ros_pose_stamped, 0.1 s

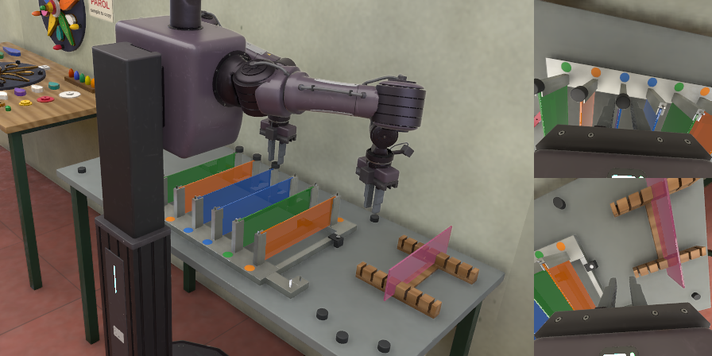R 386 -358 181, 0 0 -100, -26 -97 0, 22. L 473 66 143, 0 0 -100, 9 -100 0, 27. Base. Camera -792 -1054 891, 66 61 -44, 69 -72 6
right_pose: {position: {x: 0.3856, y: -0.3577, z: 0.1810}, orientation: {x: 0.992, y: -0.129, z: 0.001, w: 0.000}}
right_gripper: {position: 0.0222}
left_pose: {position: {x: 0.4733, y: 0.0656, z: 0.1428}, orientation: {x: -0.999, y: -0.045, z: 0.002, w: 0.001}}
left_gripper: {position: 0.0273}
base: {forward: 0.0000, left: 0.0000, turn_left: 0.000}

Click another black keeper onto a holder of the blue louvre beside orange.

right_pose: {position: {x: 0.3855, y: -0.3577, z: 0.1810}, orientation: {x: 0.992, y: -0.129, z: 0.000, w: 0.000}}
left_pose: {position: {x: 0.4732, y: 0.0656, z: 0.1427}, orientation: {x: -0.999, y: -0.045, z: 0.002, w: 0.000}}
left_gripper: {position: 0.0132}
